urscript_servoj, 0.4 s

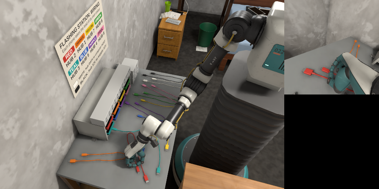R joints 6 15 78 6 -41 52, 513 -350 797, 30 33 -90, 75 -67 0, 0, tips 18 35 107, 19 50 108, 6 44 66, -10 41 58, -21 40 53. Torso joints 437. Base. Camera 820 -127 1768, -55 -34 -76, -52 85 0
servoj([0.1075, 0.2622, 1.3574, 0.1030, -0.7071, 0.9078])
rq_move(255)
set_thumb([0.018, 0.035, 0.107])
set_index([0.019, 0.050, 0.108])
set_middle([0.006, 0.044, 0.066])
set_ring([-0.010, 0.041, 0.058])
set_little([-0.021, 0.040, 0.053])
set_torso([0.437])
set_base([0.000, 0.000, 0.0000])

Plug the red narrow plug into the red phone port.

servoj([0.1040, 0.2645, 1.3722, 0.1025, -0.7220, 0.9113])
set_thumb([0.020, 0.055, 0.093])
set_index([0.025, 0.030, 0.092])
set_middle([0.006, 0.046, 0.062])
set_ring([-0.011, 0.043, 0.056])
set_little([-0.022, 0.042, 0.051])
set_base([0.000, 0.000, -0.0001])
